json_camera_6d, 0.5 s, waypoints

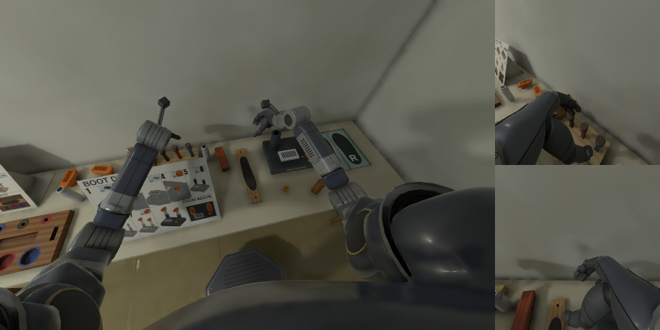R 38 -166 743, -57 43 70, 7 -82 56, 62, tips 15 8 124, 24 85 125, 6 85 125, -10 40 66, -21 39 60. L -315 -119 664, 18 1 98, 95 26 -18, 63, tips 15 -8 124, 24 -85 126, 6 -86 125, -10 -40 66, -21 -39 60. Base. Camera 744, 0 -56 -83
{"right": {"position": [0.038, -0.166, 0.743], "rotation": [-0.819, -0.370, -0.438, 0.072, -0.825, 0.561], "gripper": 0.062, "thumb": [0.015, 0.008, 0.124], "index": [0.024, 0.085, 0.125], "middle": [0.006, 0.085, 0.125], "ring": [-0.010, 0.040, 0.066], "little": [-0.021, 0.039, 0.060]}, "left": {"position": [-0.315, -0.119, 0.664], "rotation": [0.256, -0.966, -0.041, 0.950, 0.259, -0.177], "gripper": 0.063, "thumb": [0.015, -0.008, 0.124], "index": [0.024, -0.085, 0.126], "middle": [0.006, -0.086, 0.125], "ring": [-0.010, -0.040, 0.066], "little": [-0.021, -0.039, 0.060]}, "base": [0.000, 0.000, 0.000]}

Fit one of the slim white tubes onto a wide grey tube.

{"right": {"position": [0.038, -0.166, 0.743], "rotation": [-0.818, -0.371, -0.439, 0.072, -0.824, 0.561], "gripper": 0.061, "thumb": [0.015, 0.008, 0.124], "index": [0.024, 0.085, 0.125], "middle": [0.006, 0.086, 0.125], "ring": [-0.010, 0.040, 0.066], "little": [-0.021, 0.039, 0.060]}, "left": {"position": [-0.315, -0.119, 0.664], "rotation": [0.257, -0.966, -0.040, 0.949, 0.260, -0.176], "gripper": 0.063, "thumb": [0.015, -0.008, 0.124], "index": [0.024, -0.085, 0.126], "middle": [0.006, -0.086, 0.125], "ring": [-0.010, -0.040, 0.066], "little": [-0.021, -0.039, 0.060]}, "base": [0.000, 0.136, 0.000]}
